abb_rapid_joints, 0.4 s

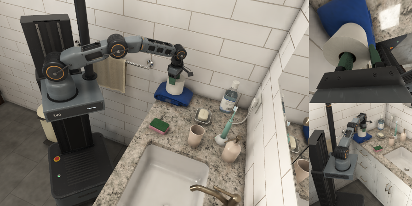R joints -80 65 39 0 75 46, 168 627 148, 0 1 -100, 57 -82 -1, 44. Torso joints 579. Camera 1044 33 856, -67 36 -65, 41 91 9
MoveAbsJ [-80.3,65.3,38.7,-0.1,75.4,45.6], vmax, fine, tool0;
g_MoveTo 44.3;
Set_torso [579.1];

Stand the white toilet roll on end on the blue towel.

MoveAbsJ [-80.3,65.8,38.4,0.0,75.3,45.6], vmax, fine, tool0;
g_MoveTo 59.3;
